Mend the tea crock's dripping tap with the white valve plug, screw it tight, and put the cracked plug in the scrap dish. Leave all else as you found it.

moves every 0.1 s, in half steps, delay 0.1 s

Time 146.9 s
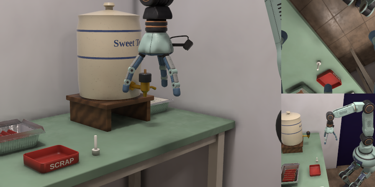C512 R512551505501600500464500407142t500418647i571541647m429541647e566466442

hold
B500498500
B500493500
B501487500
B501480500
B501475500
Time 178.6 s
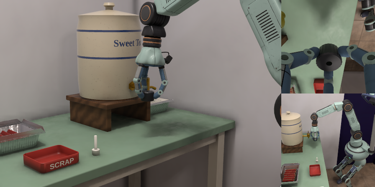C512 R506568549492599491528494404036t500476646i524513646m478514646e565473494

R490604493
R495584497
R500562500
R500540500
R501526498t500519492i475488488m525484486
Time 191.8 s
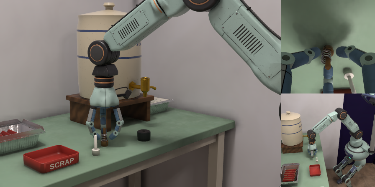C512 R474593531500600499518499402032t500476647i521512647m479512646e541488495

hold
Rt500505500i495497500m503498501
hold
Rt500505500i495497500m504498500
Rt500505500i495497500m505497500
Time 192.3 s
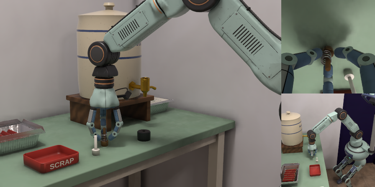C512 R474593531500600499518499402025t500481647i517510647m481511647e541488495

Rt500505500i495497500m505497500
Rt500505500i495497500m505497500
Rt500505500i494497500m505497500
Rt500503498i495497497m504498497
Rt500506497i491495495m508495495
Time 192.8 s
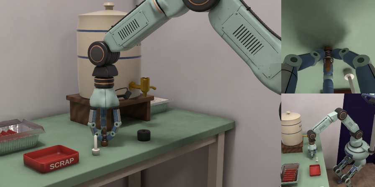C512 R474593531500600499518499402015t500485648i513508648m486508648e541488495

Rt500509495i488493492m512493493
hold
hold
R500492500
R500482500
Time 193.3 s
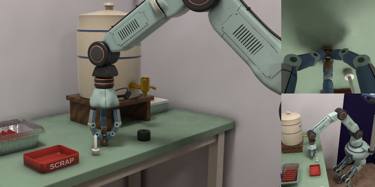C512 R474593531500600499518499402014t500486647i512507647m486508647e541488495

R500470500
R500458500
R499448497
R498446490
R494454463
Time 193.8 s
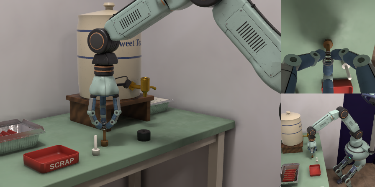C512 R474582530500600499518499402014t500486647i512507647m486508647e544486494

R489466437
R484486419
R484500416
R489506437
R495506464
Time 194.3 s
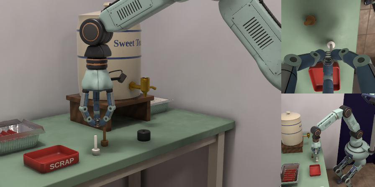C512 R470577513500600500518500402014t500486647i512507647m486508647e546482487

R496502485
R497500496500500500500
R500500500
hold
hold
R500506504
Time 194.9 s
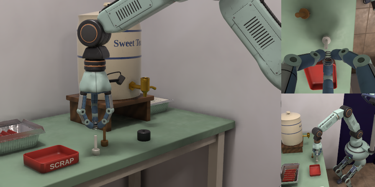C512 R470578510500600500518500402014t500486647i512507647m486508647e546481485

R499512506
R501518507
R501524507
R500530504
R500532500
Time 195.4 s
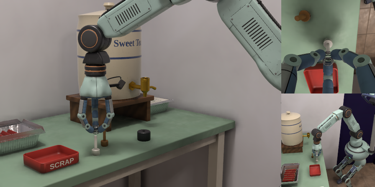C512 R470582511500600500518500402014t500486647i512507647m486508647e545482486

R500534500
R500534500
R500532500
R500528500
R500518500
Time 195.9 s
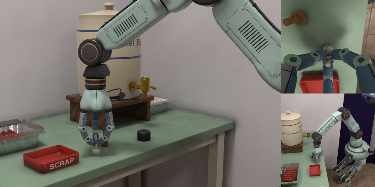C512 R470591511500600500518500402014t500486647i512507647m486508647e542485487

R500512500
hold
R500502500
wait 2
Rt500504498i495497497m506497497
Rt500501500i499500500m501500500
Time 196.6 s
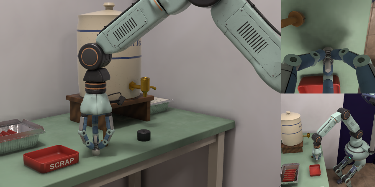C512 R470593511500600500518500402014t500486647i512507647m486508647e541486488

Rt500498500i502501500m498501500
Rt500496500i503502500m496502500
Rt500493499i506503499m495503499
Rt500494500
Rt500497500i503502500m498501500
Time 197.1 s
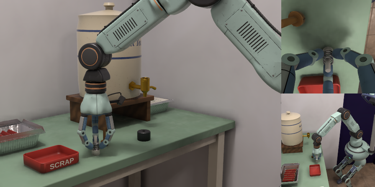C512 R470593511500600500518500402022t500481647i516509647m483510647e541486488

hold
R500498500
R500492500
R500486500m501500500
R500480500
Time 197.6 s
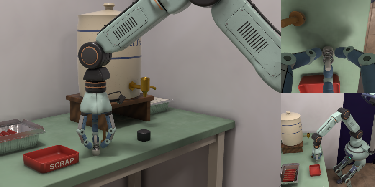C512 R470592511500600500518500402028t500478647i519511647m481511646e541486487

R498478499
R498482499
R500490500
hold
hold
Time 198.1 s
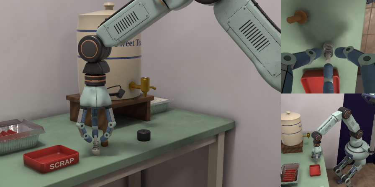C512 R470588511500600500518500402028t500478647i519511647m482511646e542484487

Rt500505500i495497500m504497500
hold
Rt500505500
Rt500505500i495497500m504498500
Rt500505500i495497500m504498500
Rt500505500i495497500m504498500
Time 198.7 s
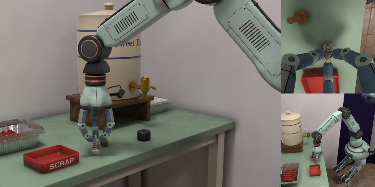C512 R470588511500600500518500402016t500484647i514508647m486508646e543484487

Rt500505500i495497500m504497500
Rt500505500i495497500m504497500
Rt500503500i495497500m505497500
Rt500505497i493496495m507496496
Rt500513492i483490487m517491488
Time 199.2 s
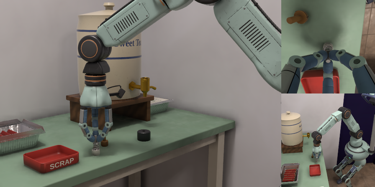C512 R470588511500600500518500402006t500490647i509505648m490506648e543484487

Rt500521486i474486478m525486479
Rt500521486i474485478m526485478
Rm526485479
Ri475486480
hold
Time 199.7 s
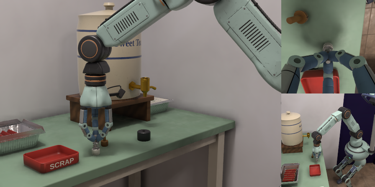C512 R470588511500600500518500402002t500492646i507504646m491505646e543484487

hold
R500488500
R500472500499500502500
R503452504
R509436513496500503500
R522428536
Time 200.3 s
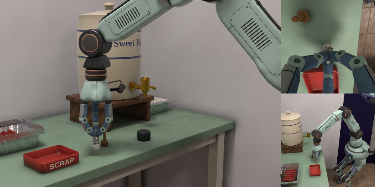C512 R470583511499600499518500402002t500492646i507504646m491505646e545482486

R537428561
R549430578
R555432587
R557434593
R558434595
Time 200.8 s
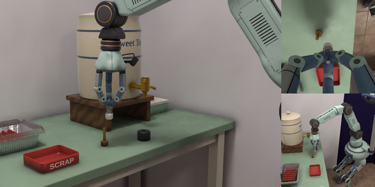C512 R480563527498600498518498402002t500492646i507504646m491505646e555477489

R558434594
R558434594
R557434593
R555438592
R549448587
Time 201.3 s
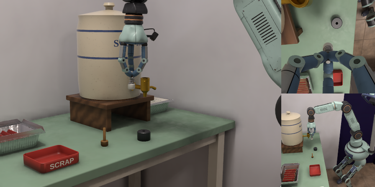C512 R496545553498600497518498402002t500492646i507504646m491505646e561475495

R539462579
R523484565
R512498553
R504506533
R501508516
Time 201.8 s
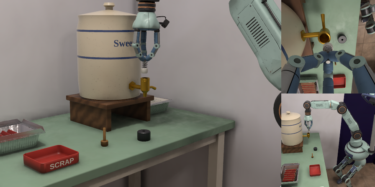C512 R506537572498600497518498402002t500492646i507504646m491505646e560480505

R500506504
Rt500519488i474487480m526484479
hold
R500500500502500501500
hold
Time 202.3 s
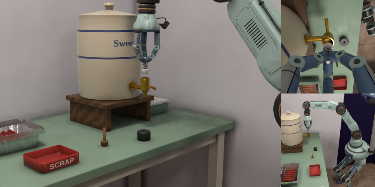C512 R506538574498600497518498402002t500492646i507504646m491505646e559481507

hold
R500504500
R502510501497500501500
R502512501
R502512501
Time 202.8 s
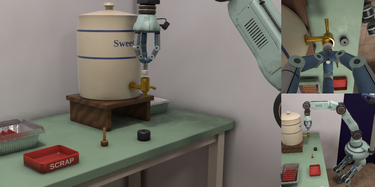C512 R506539574498600497518498402002t500492646i507504646m491505646e560481507

R500512500
R500512500
R500514500
R500514500
R500518500
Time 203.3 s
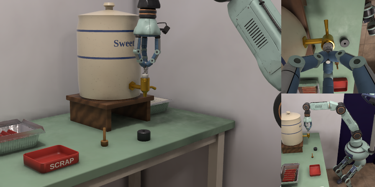C512 R506543574498600497518497402002t500492646i507504646m491505646e560481507

R500522500
R500522500
R500520500
R500518500
R500514500
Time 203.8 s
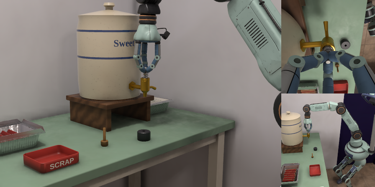C512 R506547574498600497518497402002t500492646i507504646m491505646e560481507

R500510500
hold
hold
R500502500t500510495i486493492m514491491
R500500500t500499500i499500500m501500500
Rt500498500i502501500m498501500
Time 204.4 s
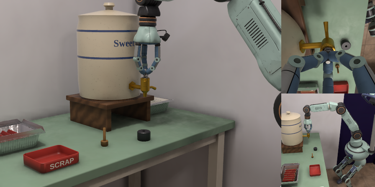C512 R506548574497600497518498402003t500491646i507504646m490505646e560481507

Rt500496500i503502500m497502500
Rt500490500i510506500m492505500
Rt500488500i512507500m490506500
Rt500492500i509505500m494504500
Ri504502500
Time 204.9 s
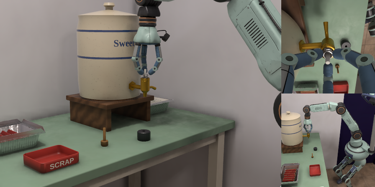C512 R506549574498600497518497402025t500480646i517510646m482511646e560481507

R500498500
R500488500
R501478498
R502468487
R502462470t500493500i506503500m494503500
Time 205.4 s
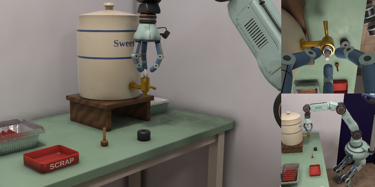C512 R506546574498600497518497402028t500478646i519511646m481511646e560481506

R500468437499498502500t500486500i512507500m488507500
R498486410m489506500
R494516403496496503500
R493546419496494504500
R495584446496494504500
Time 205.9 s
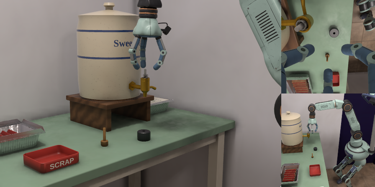C512 R506542557496600496519497402054t500465646i530517646m470517646e565473494

R497612470496494504500
R498624486496494504500
R498620490496494504500
R501606494
R502590496499498502500
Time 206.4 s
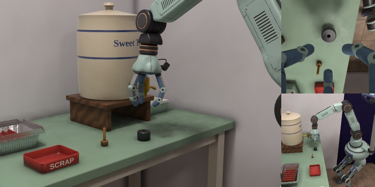C512 R505573547492599492526494404056t500464646i531518646m469518646e563474494

R501562498
R500536500
R500516500
hold
hold
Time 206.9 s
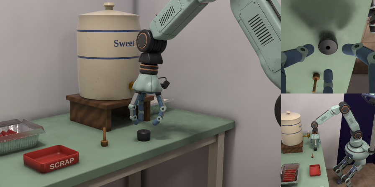C512 R505585547492599491526494404056t500464646i531518646m469518646e559477498

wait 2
R500506500t500501500i497498499m503498499
R500516500t500505499i493496498m507496498
R500526500t500501500i498499500m503499500
R500534500t500499501i502501501m498501501
R502538501
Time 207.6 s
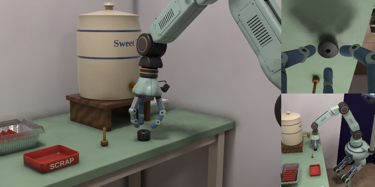C512 R505589547492599491526494404048t500467646i527516645m473516646e558478499

R502536501
R500528500
R500518500
hold
R500502500
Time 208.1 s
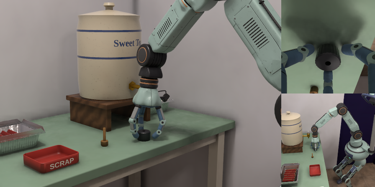C512 R505597547492599491526494404054t500465647i530517646m470517647e556481502

Rt500507500i495497500m505497500
Rt500503499i498499499m503499499
Rt500510497i488493496m512493496
Rt500505500i496498500m504498500
Rt500503501
Rt500503499i496498499m504498499
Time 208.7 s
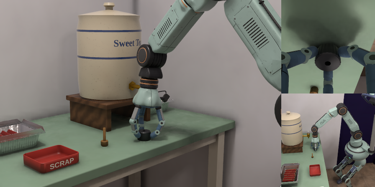C512 R505597547492599491526494404039t500472646i524514645m476514645e556481502

Rt500511495i485491493m516490493
Rt500519491i475485486m525485486
Rt500519491m525486486
hold
hold
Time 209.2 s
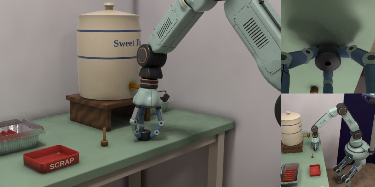C512 R505597547492599491526494404036t500474645i522513645m478513645e556481502

R500486500
R500468500
R500442500
R499420502
R500400504500498500500
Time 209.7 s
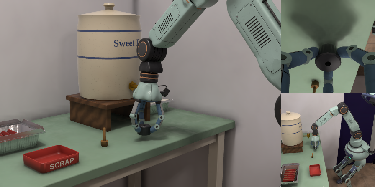C512 R505590547492599492526494404036t500474645i522513645m478513645e558479499

R500388509
R501384516500498500500
R501384525498496499500
R500388540498494499500
R501394556
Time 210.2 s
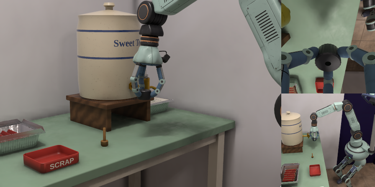C512 R505560551492599492528494404036t500474645i522513645m478513645e565473493

R501414565500498500500
R503432571500496500500
R502464568
R501488561
R499502547
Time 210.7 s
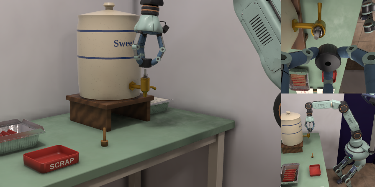C512 R506539567492599491531494405036t500474645i522513645m478513645e562478503

R501504530
R500504513
hold
hold
hold
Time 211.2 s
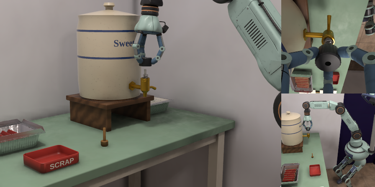C512 R506540574492599491531494405036t500474645i522513645m478513645e560482509

R500506500503500499500
R499516497504500496500
R499524497
R498528499
R499526502502500501500
R500524500
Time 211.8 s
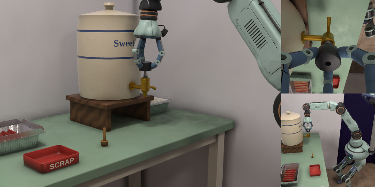C512 R506544574494600493531495405036t500474645i522513645m478513645e560481508

R500518500
R500516500
R500514500
R500514500
R500514500
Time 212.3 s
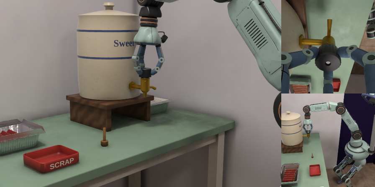C512 R506549574494600494531496405036t500474645i522513645m478513645e560481507

R500514500
R500510500
R500508500
Rt500518492i476487486
R500504500
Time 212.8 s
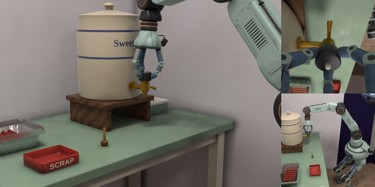C512 R506552574493600494531496405036t500474645i522513645m478513645e560481508

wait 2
R500504500498536499500
R500504500498572499500
R501504498500598500500
R501504498500612500500
R501504498499616502500
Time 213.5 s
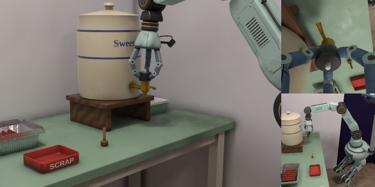C512 R506552574492600497488496401036t500474645i522513645m478513645e561480506

R500504500499616502500
R500504500497616501500
R498504499498618499500
R499504497498618499500
R501504498499620502500
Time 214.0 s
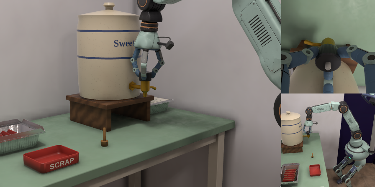C512 R506552574494600507404496474036t500474645i522513645m478513645e562478502

R500504500499618502500
R498504499497620501500
R498504499497618501500
R498504499500614500500
R498504499500606500500
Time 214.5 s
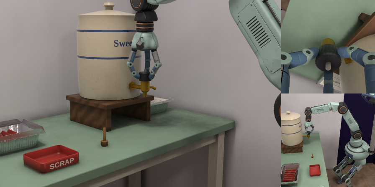C512 R506552574503600509432496573036t500474645i522513645m478513645e560479502

R500504500499588502500
R500504500499550502500
R500504500500518500500
hold
hold
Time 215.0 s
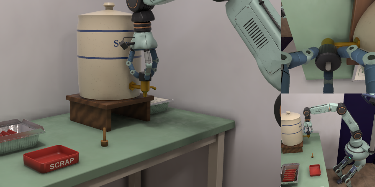C512 R506552574507600507477495597036t500474645i522513645m478513645e557481504

Rt500513495i481490491m519489491
Rt500504499i493496498m507496498
Rt500499500i501500500m499500500
Rt500497500i502501500m497501500
Rm498501500
hold
R500500500498494499500
R501500498500466500500
R501500498500432500500
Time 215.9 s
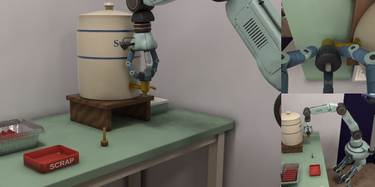C512 R506553574507600506476496597042t500471645i525514645m475515645e557481504

R501498498502406501500
R502498501503390499500
R503498499503386499500
R501498498503386499500t500499500i501500500m499501500
R502498501503382499500i501500500
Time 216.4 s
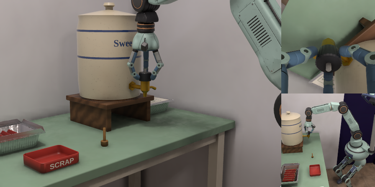C512 R506553574500599510411495545043t500471645i525515645m475515646e561478501

R502498501500384500500
R501498503500384500500
R501500503502382501500t500499501i501501501m499500501
R501500503502382501500t500498501i502501501m498500501
R501500503502382501500t500498501m498501501
